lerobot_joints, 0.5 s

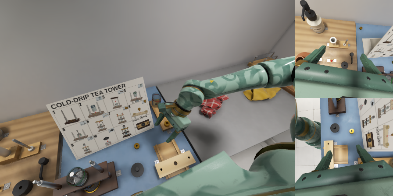R joints 85 66 -113 129 -110 53 -52, 307 -185 168, -5 46 -89, 99 11 0, 76. L joints -14 130 -24 117 139 -4 158, 434 448 289, 56 -14 -82, -24 -97 0, 110. Torso joints 405. Base. Head -23 49. Camera 115 -31 659, 60 -26 -76, -39 -92 0
{"right_j1.pos": 84.6, "right_j2.pos": 66.0, "right_j3.pos": -112.7, "right_j4.pos": 128.7, "right_j5.pos": -110.1, "right_j6.pos": 52.8, "right_j7.pos": -52.4, "right_grip.pos": 69, "left_j1.pos": -13.5, "left_j2.pos": 129.7, "left_j3.pos": -23.7, "left_j4.pos": 117.3, "left_j5.pos": 138.8, "left_j6.pos": -3.6, "left_j7.pos": 158.2, "left_grip.pos": 100, "t1.pos": 405.1, "forward.pos": 0.0, "left.pos": 0.0, "turn_left.pos": 0.0, "pan.pos": -23.2, "tilt.pos": 49.3}

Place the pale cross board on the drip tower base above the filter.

{"right_j1.pos": 84.6, "right_j2.pos": 66.0, "right_j3.pos": -112.7, "right_j4.pos": 128.7, "right_j5.pos": -110.1, "right_j6.pos": 52.9, "right_j7.pos": -52.4, "right_grip.pos": 69, "left_j1.pos": -13.5, "left_j2.pos": 129.7, "left_j3.pos": -23.8, "left_j4.pos": 117.4, "left_j5.pos": 138.8, "left_j6.pos": -3.5, "left_j7.pos": 158.2, "left_grip.pos": 100, "t1.pos": 405.0, "forward.pos": -0.1, "left.pos": -1.2, "turn_left.pos": -13.5, "pan.pos": -23.2, "tilt.pos": 49.3}
